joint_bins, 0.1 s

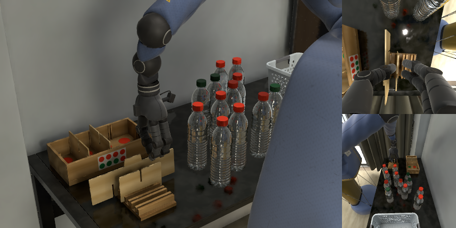R joints 122 10 -120 119 -53 19 24, 579 71 897, -6 1 -100, -99 14 6, 14, tips 0 -19 176, 15 18 178, -15 17 178. Torso joints 597. Camera -353 852 1643, 65 -60 -46, -68 -73 -2

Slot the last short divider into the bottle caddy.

127 128 127 128 128 127 128 24 128 128 128 128 128 128 128 128 128 128
